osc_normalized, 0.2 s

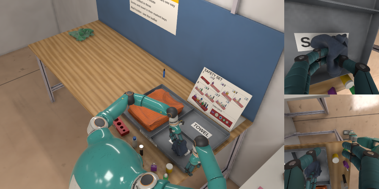R 361 -262 209, -1 1 -100, -100 1 1, 50, tips 0 -34 146, 12 33 147, -12 32 147. L 502 -5 64, 0 -33 -94, -1 -94 33, 8, tips 0 12 143, 12 -13 145, -12 -13 145. Base. Camera -343 -714 1488, 45 58 -68, 78 -62 -1

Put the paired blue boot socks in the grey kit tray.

[0.000, 0.000, 0.000, 0.000, 0.000, 0.000, 0.20, 0.000, 0.000, 0.000, 0.000, 0.000, 0.000, 0.000, 0.000, 0.000, -0.001, 0.049, -0.030, -0.130, 0.000, 0.002, 1.00, 0.000, 0.000, 0.000, 0.000, 0.000, 0.000, 0.000, 0.000, 0.000, 0.000, 0.000, 0.000]
